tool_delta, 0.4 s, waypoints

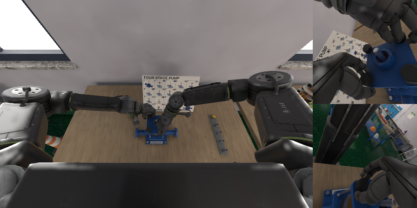R 44 564 189, 0 100 1, -63 1 -78, 32, tips 12 17 104, 20 62 105, 6 62 105, -8 33 55, -18 33 50. L -44 564 273, -2 100 -2, -86 -3 -50, 33, tips 12 -17 105, 20 -62 106, 5 -63 105, -8 -33 55, -18 -33 50. Base. Head 0 57. Camera 1589, 0 84 54, 100 0 0

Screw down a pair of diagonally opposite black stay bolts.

R499500500500501497490t500505500i499496500m500494499r500500500l500500500 L496499499502500495477t500490498i499509498m500506499r500500499l500500500 B500500500
